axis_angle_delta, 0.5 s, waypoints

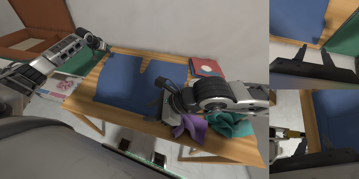R 268 26 94, -4 58 -81, 100 7 0, 50. L 616 431 87, 67 5 -74, -7 100 1, 50. Base. Head 20 52. Camera 110 25 427, 58 21 -79, 34 -94 0

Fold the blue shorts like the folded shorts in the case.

right position: 1.2 20.2 -2.8; rotation: 0.99 0.08 -0.09 6.2
left position: 6.3 1.6 -1.9; rotation: 0.04 -0.50 0.86 7.4
base: 0.0 0.0 0.0
head: -0.1 0.0
